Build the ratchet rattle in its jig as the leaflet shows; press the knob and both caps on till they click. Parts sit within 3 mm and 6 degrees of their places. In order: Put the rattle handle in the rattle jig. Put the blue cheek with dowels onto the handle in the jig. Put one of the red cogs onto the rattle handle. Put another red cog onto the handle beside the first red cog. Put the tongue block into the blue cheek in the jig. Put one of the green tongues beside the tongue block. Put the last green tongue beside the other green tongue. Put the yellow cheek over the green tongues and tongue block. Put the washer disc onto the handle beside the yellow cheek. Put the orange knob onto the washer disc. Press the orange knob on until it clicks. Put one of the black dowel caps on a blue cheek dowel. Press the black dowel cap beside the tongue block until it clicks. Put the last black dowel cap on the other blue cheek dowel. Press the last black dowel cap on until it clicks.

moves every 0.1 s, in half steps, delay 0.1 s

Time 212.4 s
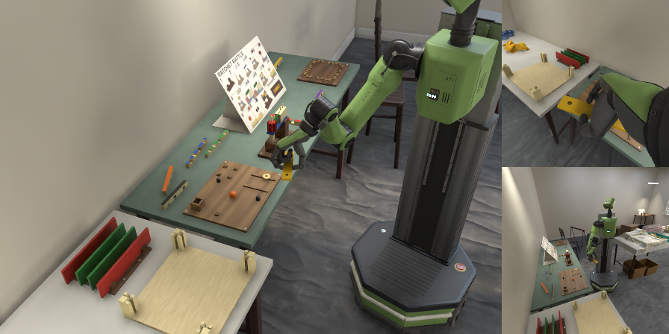C537 R524736548494591458401499512015t517526607i517567608m506544564r490541558e576747611

hold
R500502500
B500500504
B500500513
B500500526
R501502496 B500500540
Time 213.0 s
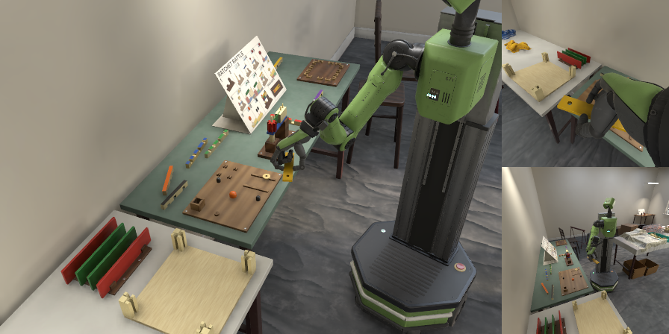C537 R524736547495591458401500511015t517526607i517567608m506544564r490541558e576747609

B500500552
B500500562
B500500569
B500500573
R503502499 B500500575
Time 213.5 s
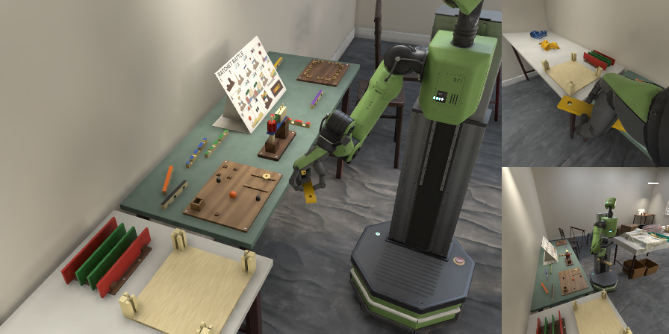C537 R540736518504591458400500491015t517526607i517567608m506544564r490541558e578747591

B500500574
R503502499500500500500 B500500571
B500500565
R500500500 B500500557
B500500546
